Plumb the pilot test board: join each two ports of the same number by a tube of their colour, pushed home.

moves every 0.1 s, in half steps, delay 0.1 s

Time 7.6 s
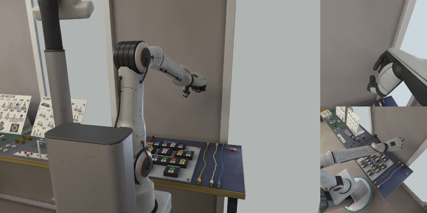C515 R546572587503578562572455553011t524544655i525590657m509562606r486557594l470556585e476512439

R576526474495530505500
R569532469494528508500
R566538464492528508500
R559540462490526509500
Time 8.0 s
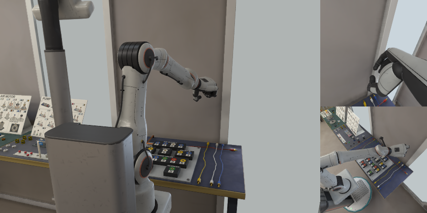C515 R562579581511580559584461538011t524544655i525590657m509562606r486557594l470556585e479513443

R551542461488524511500
R544542461488524511500
R538544460488522511500
R530544460489518513500
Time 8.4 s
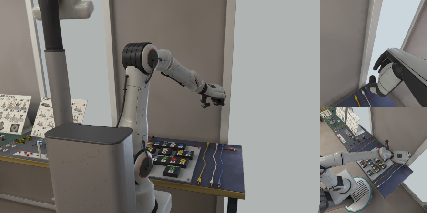C515 R573589573513586550592471525011t524544655i525590657m509562606r486557594l470556585e481514446

R524542462489516513500
R520542464489516513500
R515540468491514512500
R510536471491510512500
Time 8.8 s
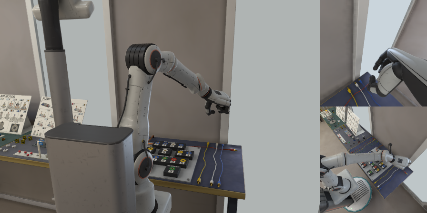C515 R578599564509590542597483516011t524544655i525590657m509562606r486557594l470556585e484514448

R506532472491508512500
R502528475493508512500
R501526477492508510500
R500522482494506510500
